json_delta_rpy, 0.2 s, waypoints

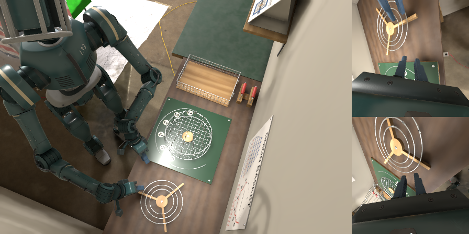R 600 -142 84, 25 52 -82, -46 -67 -57, 20. L 525 -29 97, 56 -11 -82, -82 7 -57, 21. Base. Camera 830 -196 1297, -27 32 -91, 73 68 3

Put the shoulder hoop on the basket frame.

{"right": {"position": {"x": 15.6, "y": -48.5, "z": -7.0}, "rotation": {"roll": 0.0, "pitch": 0.0, "yaw": -2.5}}, "left": {"position": {"x": 31.8, "y": -37.2, "z": -18.0}, "rotation": {"roll": -0.5, "pitch": -0.1, "yaw": -2.5}}, "base": {"forward": 0.1, "left": 0.0, "turn_left": 0.0}}
